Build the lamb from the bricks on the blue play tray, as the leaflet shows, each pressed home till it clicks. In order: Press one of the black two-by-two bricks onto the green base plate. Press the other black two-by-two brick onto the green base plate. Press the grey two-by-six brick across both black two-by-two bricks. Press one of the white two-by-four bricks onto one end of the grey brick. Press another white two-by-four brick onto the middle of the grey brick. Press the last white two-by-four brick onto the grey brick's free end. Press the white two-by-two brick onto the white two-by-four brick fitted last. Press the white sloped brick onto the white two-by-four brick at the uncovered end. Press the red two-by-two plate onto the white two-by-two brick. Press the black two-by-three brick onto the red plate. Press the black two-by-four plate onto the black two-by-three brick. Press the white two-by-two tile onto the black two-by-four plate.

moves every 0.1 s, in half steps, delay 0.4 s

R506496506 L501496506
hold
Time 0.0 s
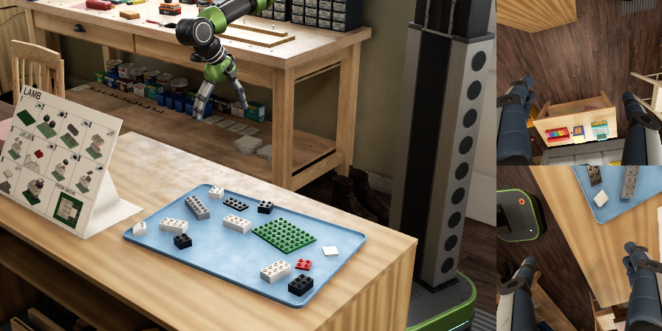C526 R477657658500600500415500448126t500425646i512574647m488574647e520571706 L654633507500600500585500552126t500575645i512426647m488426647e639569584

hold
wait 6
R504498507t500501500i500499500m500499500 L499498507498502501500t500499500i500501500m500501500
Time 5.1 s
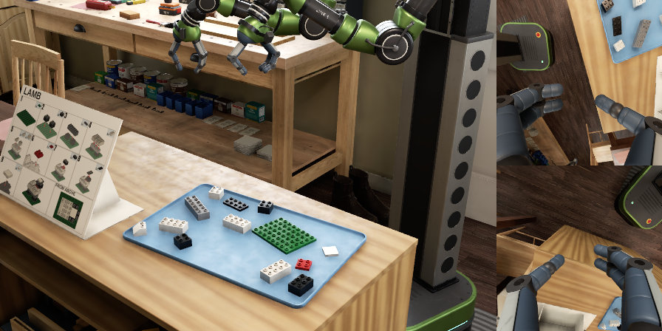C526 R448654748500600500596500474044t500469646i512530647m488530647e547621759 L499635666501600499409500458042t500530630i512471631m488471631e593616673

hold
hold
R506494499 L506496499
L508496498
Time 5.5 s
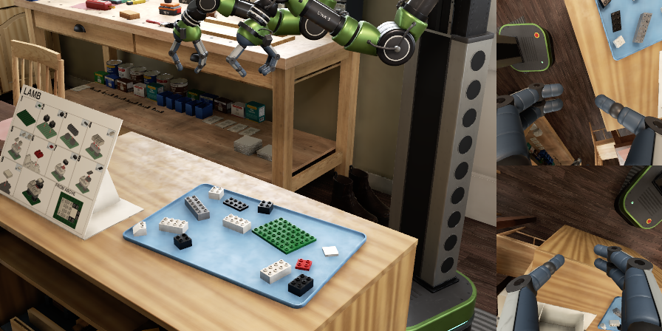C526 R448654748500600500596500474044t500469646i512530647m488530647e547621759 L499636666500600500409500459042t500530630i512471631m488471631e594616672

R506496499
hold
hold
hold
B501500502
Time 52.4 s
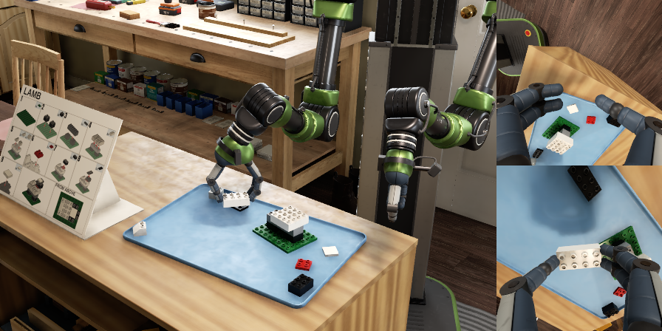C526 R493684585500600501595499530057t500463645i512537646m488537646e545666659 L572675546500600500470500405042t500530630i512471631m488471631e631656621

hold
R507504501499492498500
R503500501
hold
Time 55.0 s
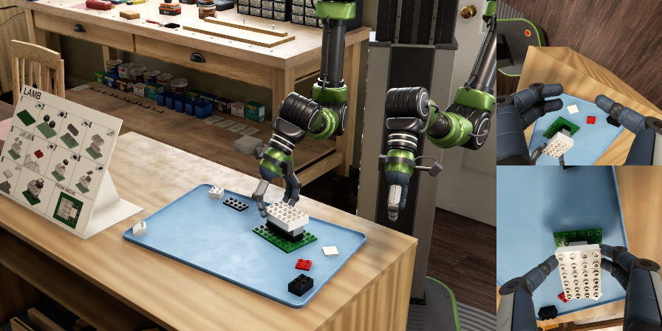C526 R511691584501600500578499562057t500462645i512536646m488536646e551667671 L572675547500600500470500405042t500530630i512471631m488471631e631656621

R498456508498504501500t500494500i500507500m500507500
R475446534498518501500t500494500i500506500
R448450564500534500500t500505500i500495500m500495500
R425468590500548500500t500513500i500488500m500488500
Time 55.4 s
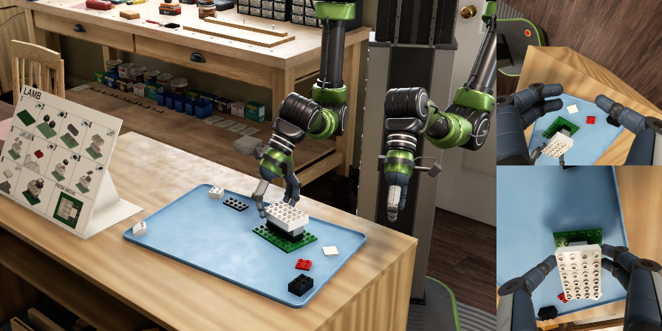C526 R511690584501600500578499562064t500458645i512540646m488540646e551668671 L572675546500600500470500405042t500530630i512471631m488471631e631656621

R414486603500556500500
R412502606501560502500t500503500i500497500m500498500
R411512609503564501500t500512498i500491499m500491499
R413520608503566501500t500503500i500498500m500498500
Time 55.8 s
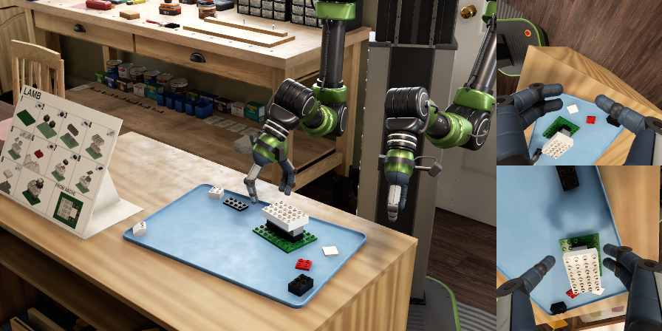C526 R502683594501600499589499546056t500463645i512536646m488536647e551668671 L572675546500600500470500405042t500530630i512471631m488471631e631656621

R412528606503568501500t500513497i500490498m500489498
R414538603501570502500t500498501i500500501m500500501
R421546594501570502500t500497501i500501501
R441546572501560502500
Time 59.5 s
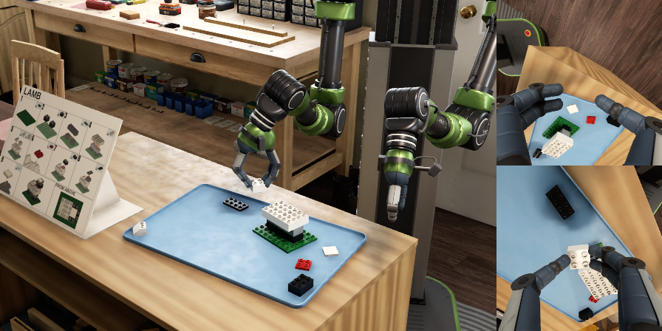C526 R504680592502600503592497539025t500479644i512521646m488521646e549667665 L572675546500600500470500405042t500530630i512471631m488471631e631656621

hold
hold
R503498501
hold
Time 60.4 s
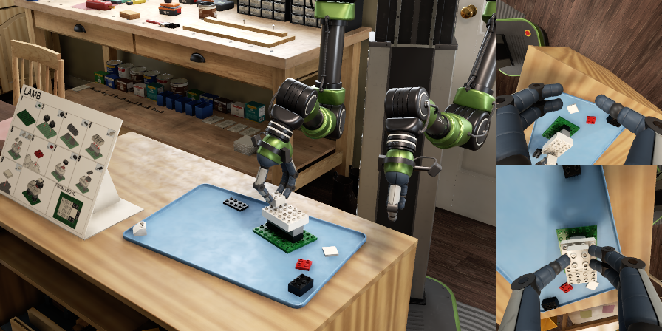C526 R511683584504600503578495562025t500479644i512521646m488521646e549667664 L572675546500600500470500405042t500530630i512471631m488471631e631656621

R501508502
R501512502
R502514504
R505518504
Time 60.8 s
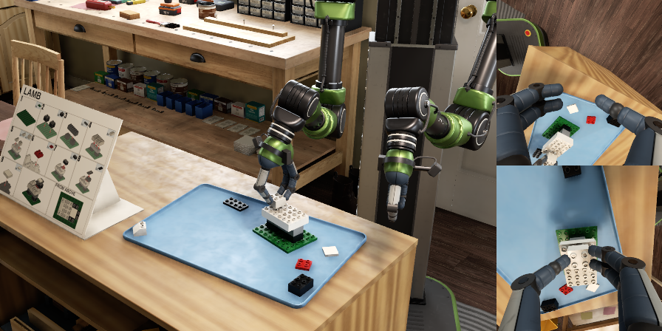C526 R511684584502600504578496562025t500479644i512521646m488521646e550667666 L572675546500600500470500405042t500530630i512471631m488471631e631656621

R504524507
R504526507
hold
R504522507
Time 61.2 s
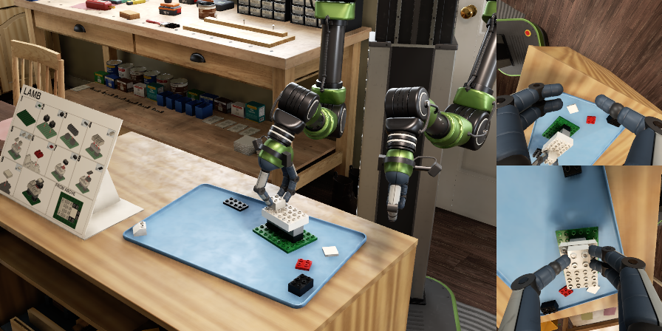C526 R511686584502600503578497562025t500479644i512521646m488521646e550667667 L572675547500600500470500405042t500530630i512471631m488471631e631656621

hold
hold
R504510503502500499500t500513496i500490497m500490497
R503500501500500500500t500500501i500499500m500500501
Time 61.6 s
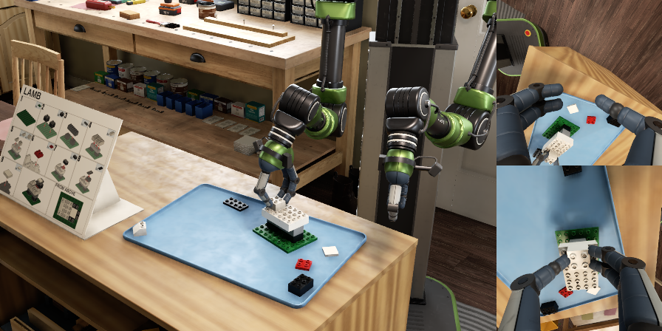C526 R511686584501600502578497562025t500478643i512520645m488521645e550667667 L572675547500600500470500405042t500530630i512471631m488471631e631656621

R503498501t500499500i500501500m500501500
R501496502t500498500i500502500m500502500
R501476502t500497500i500503500m500503500
R492452502500504500500t500497500
R455440501498526501500i500502500m500502500
R414444501499552503500t500500501i500502500
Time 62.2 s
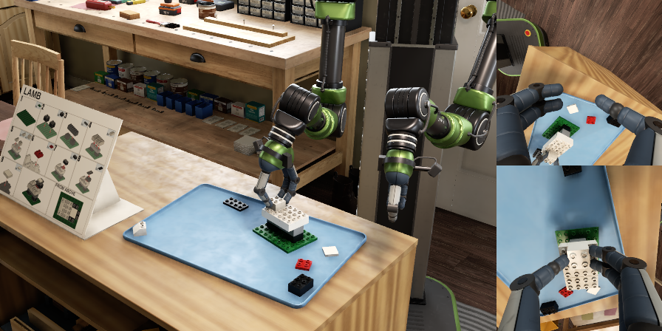C526 R511686584501600503578497562029t500476644i512522646m488522646e550667667 L572676546500600500470500405042t500530630i512471631m488471631e631656621

R377462500499574503500t500499501m500502500
R361480499501584502500t500499501i500502501m500502501
R353496501501590502500t500498501
R353506501502592504500
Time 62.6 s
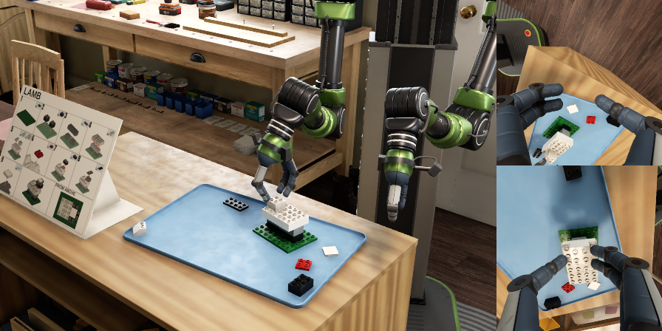C526 R507679584501600502582498557034t500473644i512525646m488525646e547666661 L572675547500600500470500405042t500530630i512471631m488471631e631656621

R353512501500594504500
R355518500500594504500
R358522501500594504500
R362528501500596504500
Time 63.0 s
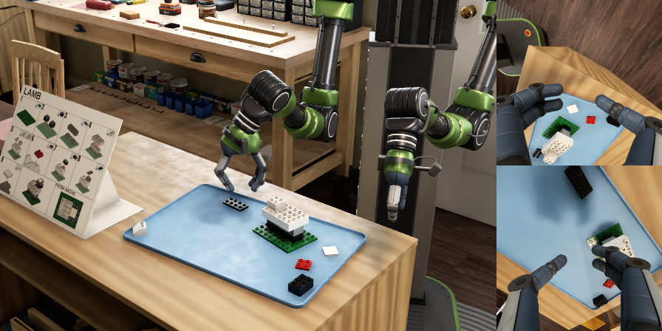C526 R481677584502600502600498505038t500472645i512527647m488527647e537662649 L572675546500600500470500405042t500530630i512471631m488471631e631656621

R364532500500596504500
R368538500500598504500
R382544500499596503500
R396550501499594503500
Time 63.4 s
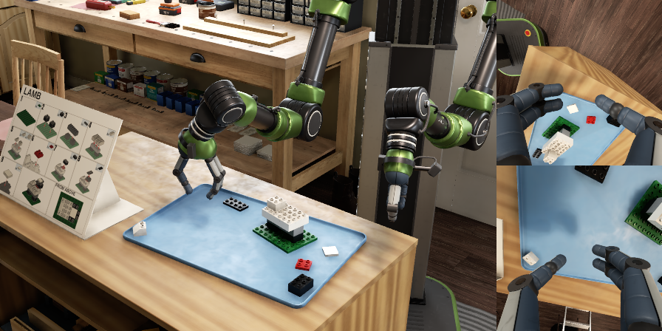C526 R457681583502600501588499452038t500472646i512527647m488527647e523654638 L572675546500600500470500405042t500530630i512471631m488471631e631656621

R424548502499582503500
R453542505499564503500
R478528505501540502500
hold
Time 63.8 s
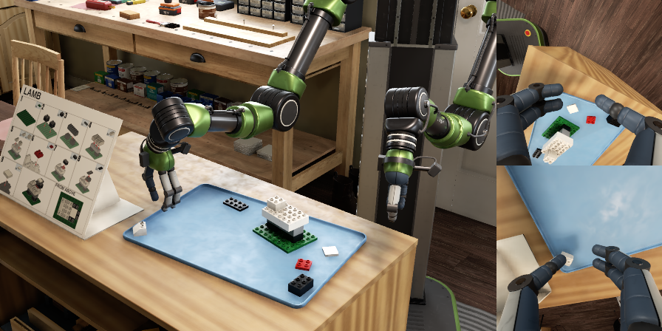C526 R436688582501600500550500413038t500472646i512527647m488527647e506640628 L572675546500600500470500405042t500530630i512471631m488471631e631656621

R500504504500508500500
R504500503
hold
hold
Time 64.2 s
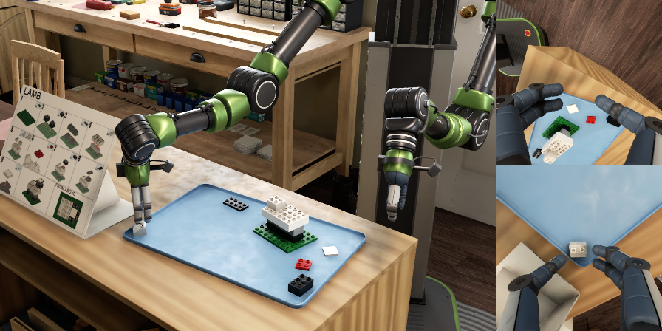C526 R430694583500600500523500403038t500472646i512527647m488527647e497629624 L572675546500600500470500405042t500530630i512471631m488471631e631656621

R504516503498500501500
R504534503
R504542503
R502536504t500504500i500495500m500496500
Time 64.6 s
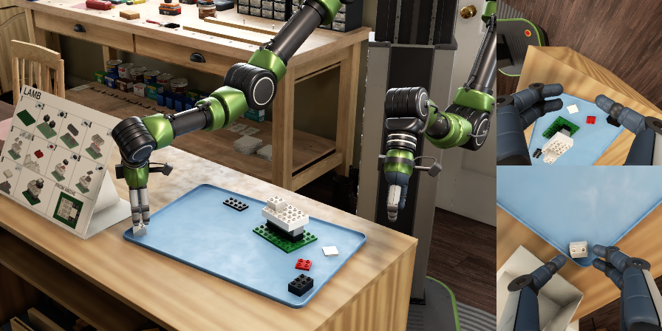C526 R430694583500600500521500402038t500472646i512527647m488527647e497629624 L572675546500600500470500405042t500530630i512471631m488471631e631656621

R502524504t500503499i500497499m500497499
Rt500509497i500492498m500493498
R503502501t500502500i500498500m500498500
Rt500508498i500494499m500494499
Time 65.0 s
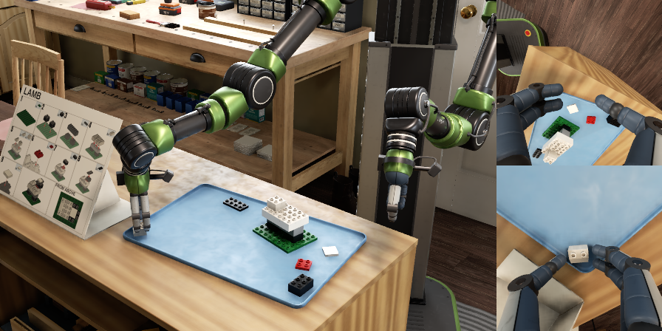C526 R430701583500600500521500402035t500473646i512525647m488526647e496627623 L572675546500600500470500405042t500530630i512471631m488471631e631656621

Rt500513496i500489497m500490497
Rt500517494i500486496m500487496
Rt500514495i500488496m500489497
R504496503t500515495i500487496m500487497
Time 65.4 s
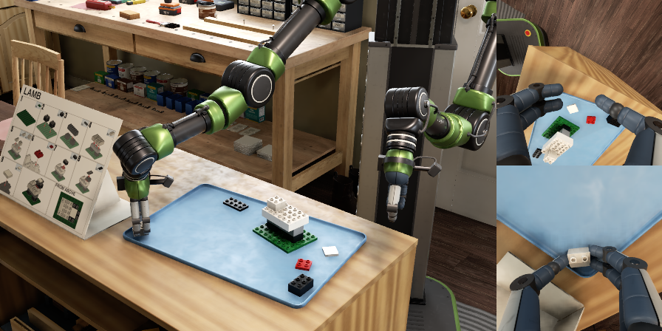C526 R429702583500600500521500402028t500477644i512522646m488522646e496626623 L572675546500600500470500405042t500530630i512471631m488471631e631656621

R505490504t500516494i500486495m500487496
R505480504
R506462503499496503500
R513444500499490503500
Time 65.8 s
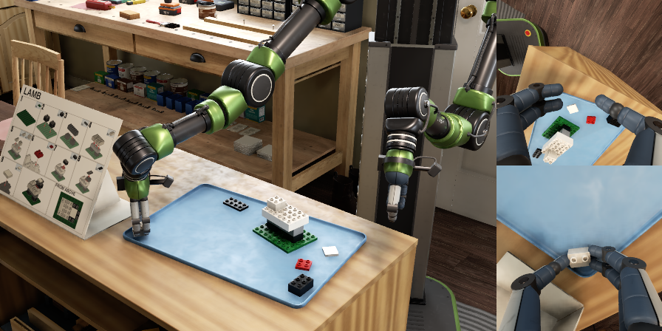C526 R429702583500600500521500402026t500478644i512522646m488522646e496626623 L572675546500600500470500405042t500530630i512471631m488471631e631656621

R541434496499474503500
R569428493499458503500
R599432490499444503500
R619438489501434502500
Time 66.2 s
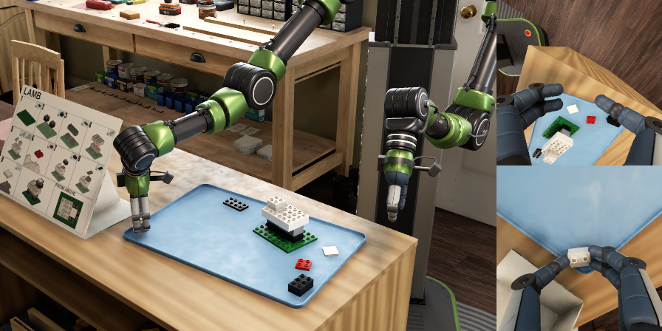C526 R430696583499600499525499403026t500479644i512522646m488522646e498630625 L572675546500600500470500405042t500530630i512471631m488471631e631656621

R634450487503428501500
R641458488504424498500
R645466486504424498500
R645472486503424496500
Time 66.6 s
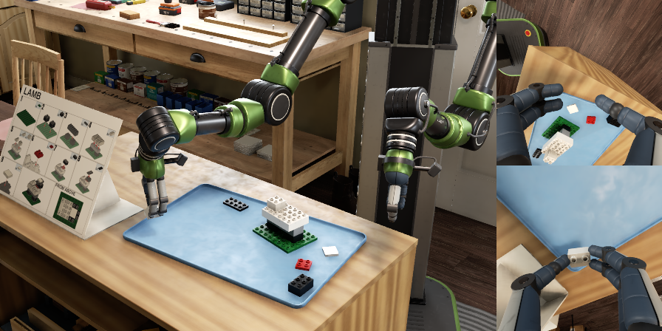C526 R443687581498600498549499413026t500479644i512522646m488522646e511644630 L572675546500600500470500405042t500530630i512471631m488471631e631656621

R645476486503422496500
R645480486503422496500
R645486486503420496500
R643490487503418496500
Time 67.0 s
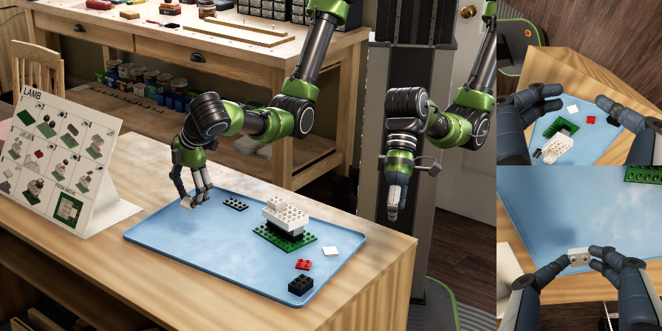C526 R469680578499600499584500446026t500479644i512522646m488522646e527655636 L572675546500600500470500405042t500530630i512471631m488471631e631656621

R640496486502416495500
R636500486500414496500
R629510488500410496500
R623518489500406496500
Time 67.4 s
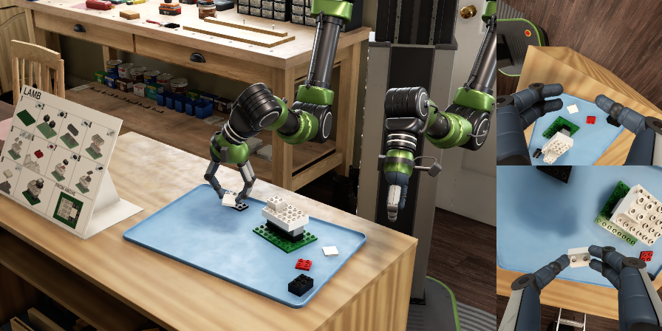C526 R490678576501600501599499484026t500479644i512522646m488522646e539661643 L572675546500600500470500405042t500530630i512471631m488471631e631656621

R597524491500414496500
R565526495498432496500
R535520497498458496500
hold
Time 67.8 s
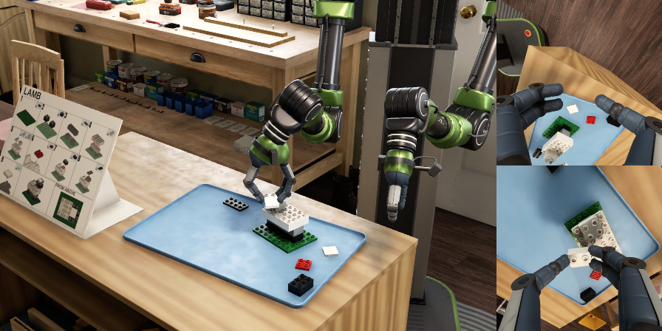C526 R512679574502600503594497535026t500479644i512522646m488522646e547664652 L572675546500600500470500405042t500530630i512471631m488471631e631656621

R504504500499492498500
Rt500515495m500486495
hold
hold
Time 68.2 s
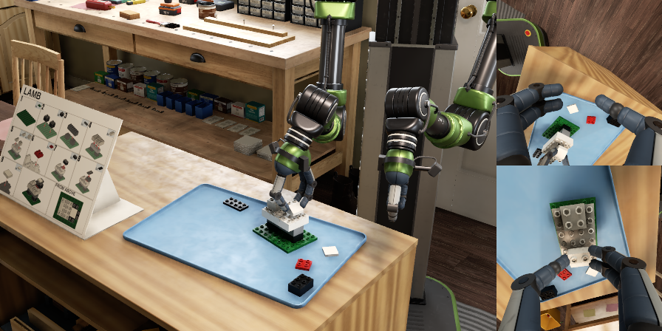C526 R521683573503600503578496562026t500479644i512522646m488522646e549666657 L572675546500600500470500405042t500530630i512471631m488471631e631656621

hold
hold
R501502502497504499500
R502506499
R502508499497504499500
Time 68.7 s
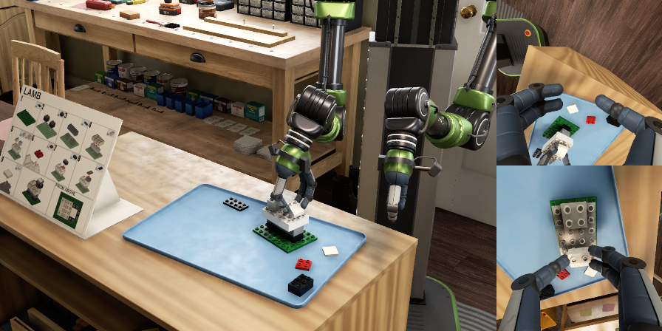C526 R520683573503600503578496563026t500478644i512521646m488521646e549666658 L572675546500600500470500405042t500530630i512471631m488471631e631656621

R503508501
R501508502
R502508504
R502512504501500502500
R504514503502500504500
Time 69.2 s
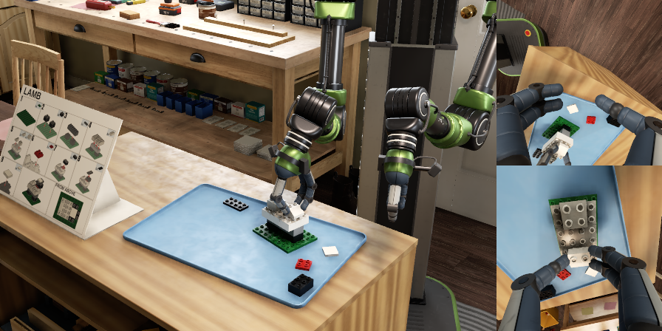C526 R520685572504600502579496561026t500478644i512521646m488521646e549666658 L572675546500600500470500405042t500530630i512471631m488471631e631656621

R505520504505500504500
R506526506506500503500
R506524506
Rt500517494i500487496m500487496
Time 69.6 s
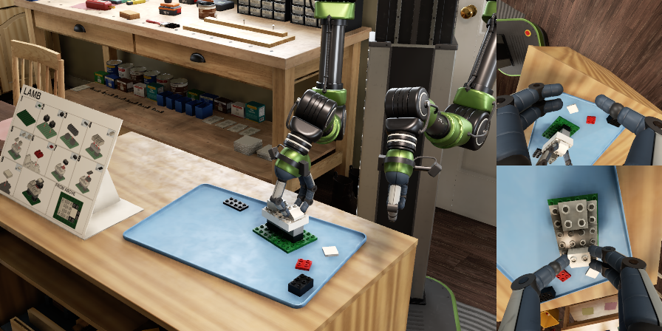C526 R520686573503600502579497561026t500478644i512521646m488521646e549666659 L572675547500600500470500405042t500530630i512471631m488471631e631656621

hold
hold
R502510504502500499500t500509498i500493499m500494499 L504512482500492500500
R502500504500500500500t500500501i500499500m500499500 L508530460500482500500
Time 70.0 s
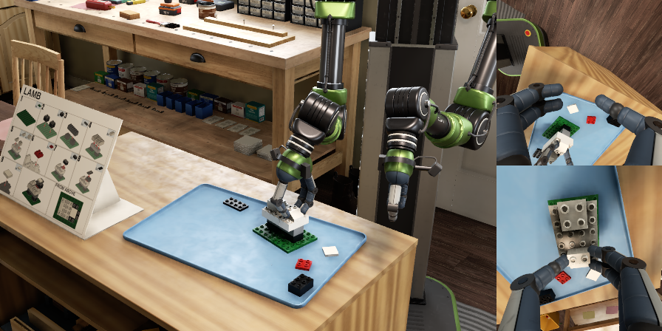C526 R521687573500600503579498561026t500478643i512521645m488521645e550666659 L572675547500600500470500405042t500530630i512471631m488471631e631656621

R501498502t500498500i500501500m500501500 L512560430500468500500
R501496502t500497500i500503500m500502500 L515582413500458500500
R501484502t500497500i500503500m500503500 L512584425500460500500
R500470500t500498500 L509570452498470501500
R486454487498494501500t500499500i500503500m500503500 L506542477
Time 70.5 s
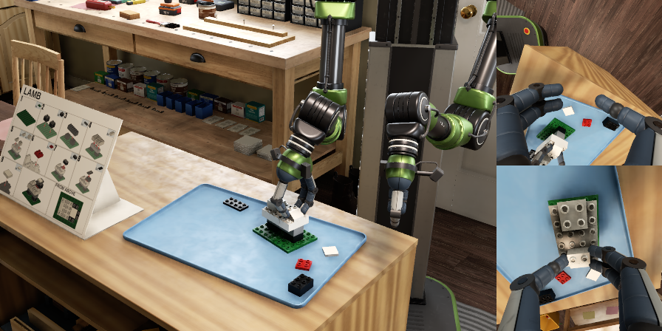C526 R521687573500600503579498561028t500476644i512522646m488522645e550666659 L573680541500600500478500403042t500530630i512471631m488471631e630655619

R470448473497488499500t500496501i500506501m500505501
R450456457497480499500t500488501i500512500m500512501
R437470445497476499500i500511500m500511501
R429486438496470502500i500508500m500509500 L501500502
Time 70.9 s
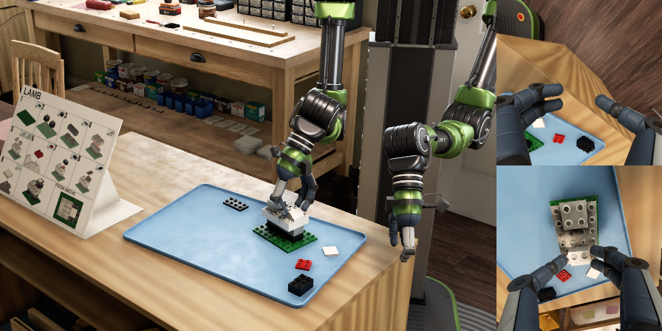C526 R520683572500600503579498562034t500474644i512525646m488525645e549666657 L575692531500600500496500400042t500530630i512471631m488471631e629652615

R429498440496468502500t500496500i500504500
R443506453496472500500m500502500
R462508468496478500500
R481506485
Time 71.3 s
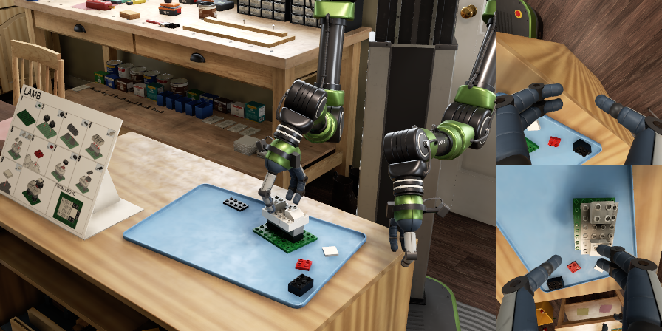C526 R509678562500600502568499573057t500462645i512536646m488537646e545663648 L575693530500600500497500400042t500530630i512471631m488471631e629652615

R494502494
hold
hold
hold
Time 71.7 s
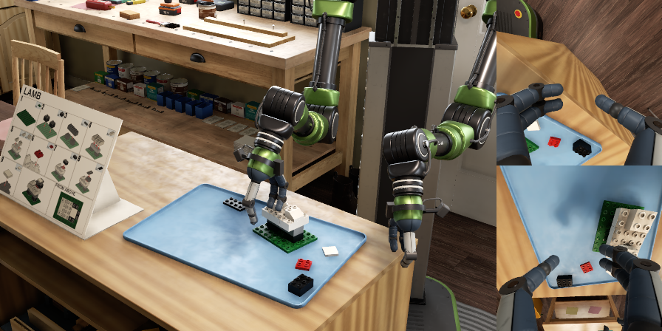C526 R503679557501600500560500580059t500461645i512537646m488538646e541661643 L575693531500600500497500400042t500530630i512471631m488471631e629652615

B500499496
R501498502 B501497482
B502494464
B503491449
B503489440
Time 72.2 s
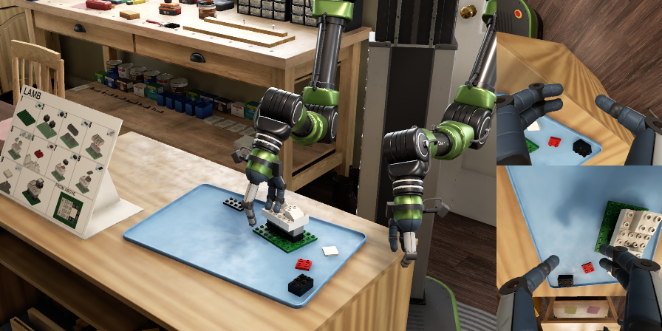C526 R502679557500600500559500580059t500461645i512537646m488538646e540661644 L574693531500600500497500400042t500530630i512471631m488471631e629652615

B503488438
B503489443
B502492454
B501495470
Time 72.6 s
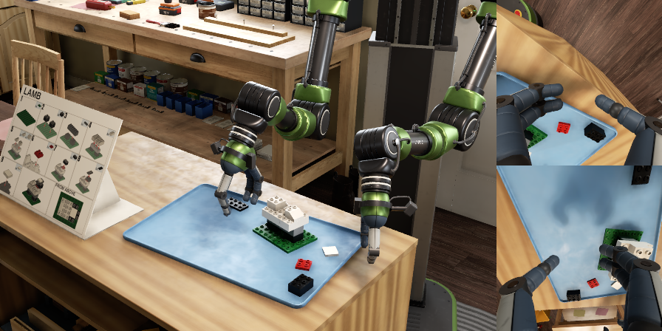C526 R478679576500600500572500570059t500461645i512537646m488538646e532661653 L546693538500600500481500402042t500530630i512471631m488471631e615652613

hold
hold
hold
hold
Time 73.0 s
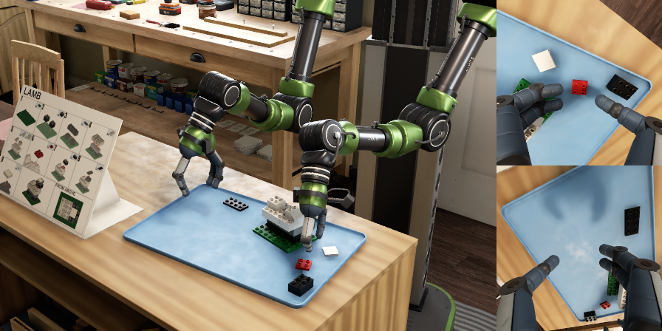C526 R463679592501600499579500561059t500461645i512537646m488538646e525661665 L525693547500600500469500405042t500530630i512471631m488471631e602652613

hold
hold
hold
hold
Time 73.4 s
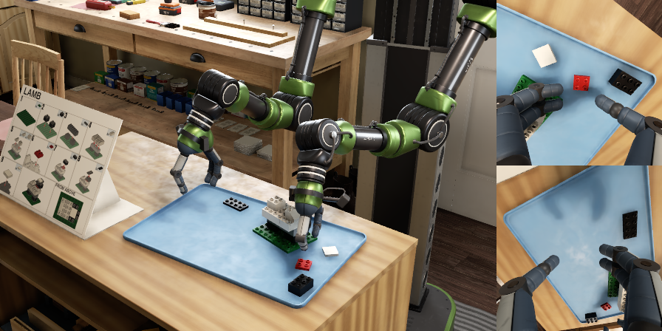C526 R464679592500600500579500561059t500461645i512537646m488538646e525661665 L526693547500600500469500405042t500530630i512471631m488471631e601652613

hold
L500530500495500503500
L497560499488500504500
L499572498488500504500
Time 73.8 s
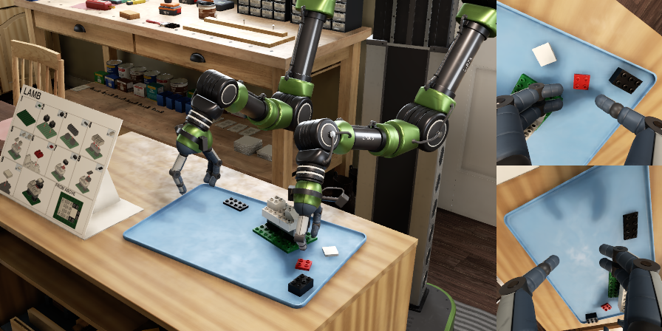C526 R463679592500600500579500561059t500461645i512537646m488538646e524661665 L526693547500600500469500405042t500530630i512471631m488471631e601652613

L500558500
L502540499
L503528501t500496500i500504500m500504500
L503518501t500495500i500505500m500505500
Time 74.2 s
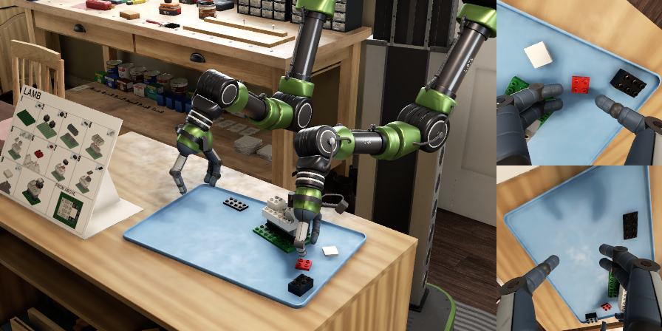C526 R463679592500600500579500561059t500461645i512537646m488538646e524661665 L525702546498600495469495405042t500530630i512471631m488471631e603654614

L503510501t500495500i500505500m500505500
Lt500495500i500505500m500505500
Lt500495500i500505500m500505500
Lt500495500i500505500m500505500
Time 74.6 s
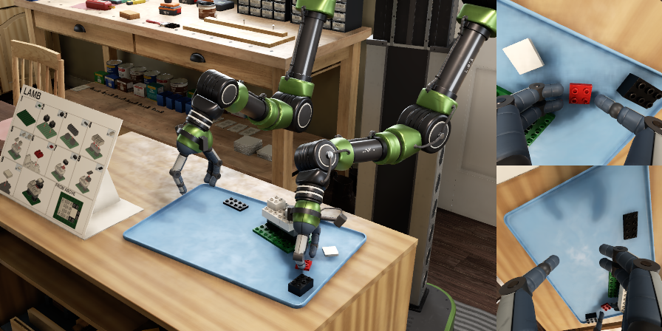C526 R464679592500600500579500561059t500461645i512537646m488538646e524661665 L525706546498600494469494405037t500527630i512474631m488474631e603654615

Lt500495500i500505500m500505500
Lt500495500i500505500m500505500
Lt500499500i500501500m500501500
Lt500498498i500501499m500501499
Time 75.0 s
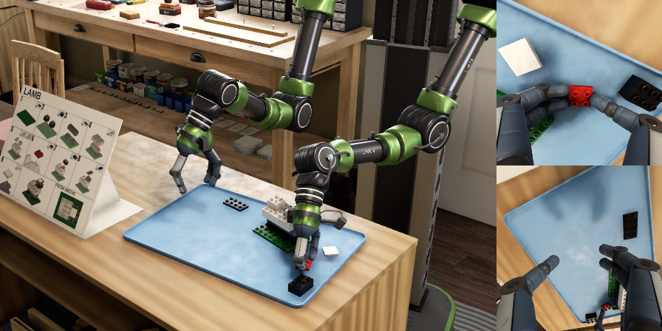C526 R464679592500600500579500561059t500461645i512537646m488538646e524661665 L525707546498600494470494405025t500521630i512479631m488479631e604654615

Li500502498
Lt500496498i500503499m500503499
hold
L503496501
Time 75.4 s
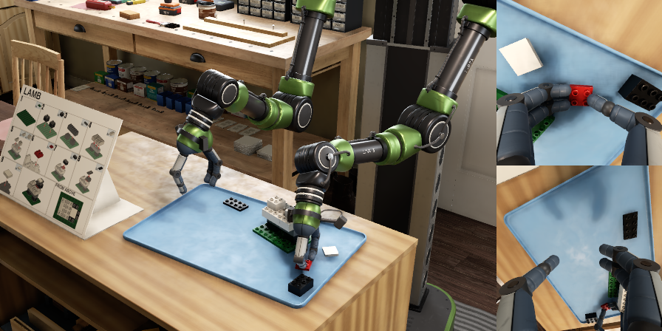C526 R464679592500600500579500561059t500461645i512537646m488538646e524661665 L525707546498600494470494405021t500519629i512481631m488481631e604654615

L503494501
L503490501
L503486501
L501468502
L501446506
L495412521500506500500
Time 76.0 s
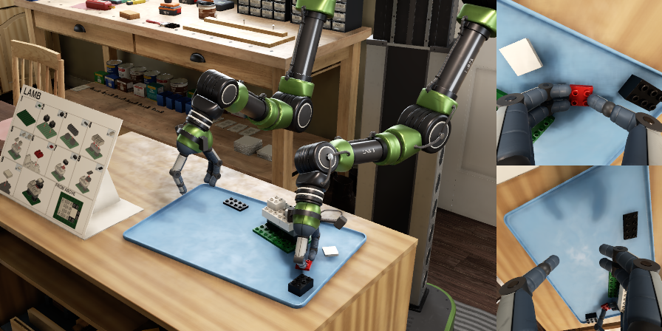C526 R463679592500600500579500561059t500461645i512537646m488538646e524661665 L525706546498600494470494405021t500519629i512481631m488481631e604654615

L489390540500514500500
L479384568500524500500
L472394592502534499500
L463418613502542499500
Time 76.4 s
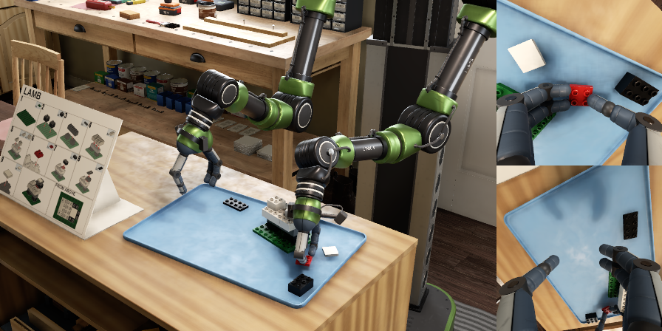C526 R464679592500600500579500561059t500461645i512537646m488538646e524661665 L525701547498600494469494405021t500519629i512481631m488481631e603654615

L459442626502550499500
L455474633502556499500
L458500629502558499500
L469520598500550500500
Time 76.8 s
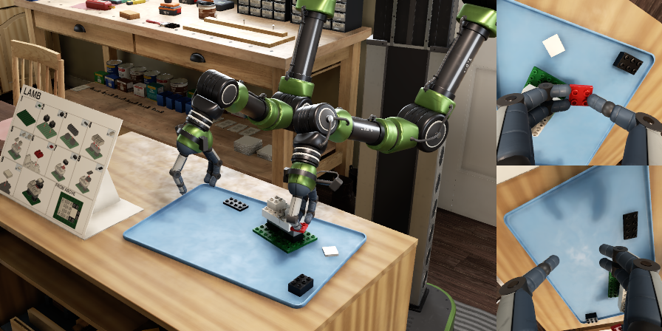C526 R464679592500600500579500561059t500461645i512537646m488538646e524661665 L520681560497600495453494412021t500519629i512481631m488481631e602654619

L482530564500538500500
L492524532
hold
hold
